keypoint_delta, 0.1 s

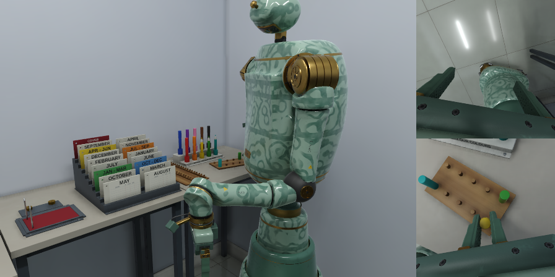R 196 467 1637, -47 87 16, 31 -1 95, 17. L -23 547 793, 0 100 0, -18 0 98, 110. Base. Camera 1321, 0 23 97, 100 1 0

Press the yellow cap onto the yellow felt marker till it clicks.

R483462504505500516495501484 B500500500
